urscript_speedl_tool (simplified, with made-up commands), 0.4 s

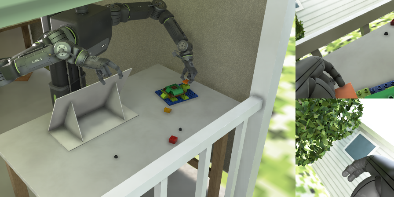R -138 662 1154, 48 87 -14, 83 -50 -24, 69, tips 13 -1 104, 20 80 105, 5 80 105, -8 34 55, -18 33 50. L 211 990 1687, -28 93 -24, -63 1 78, 17, tips 14 -19 91, 14 -58 92, 5 -38 53, -9 -36 47, -18 -35 43. Base. Camera 1077, 0 55 84, 100 0 0

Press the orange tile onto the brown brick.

right: speedl(in_tool([0.000, 0.000, 0.000, 0.00, 0.00, 0.00]), a=5)
right: rq_move(37)
right: set_thumb([0.000, 0.000, 0.000])
right: set_index([0.000, 0.000, 0.000])
right: set_middle([0.000, 0.000, 0.000])
right: set_ring([0.000, 0.000, 0.000])
right: set_little([0.000, 0.000, 0.000])
left: speedl(in_tool([0.065, 0.062, 0.067, -0.11, 0.00, 0.25]), a=5)
left: rq_move(251)
left: set_thumb([0.000, 0.000, 0.000])
left: set_index([0.000, 0.000, 0.000])
left: set_middle([0.000, 0.000, 0.000])
left: set_ring([0.000, 0.000, 0.000])
left: set_little([0.000, 0.000, 0.000])
set_base([0.000, 0.000, 0.000])
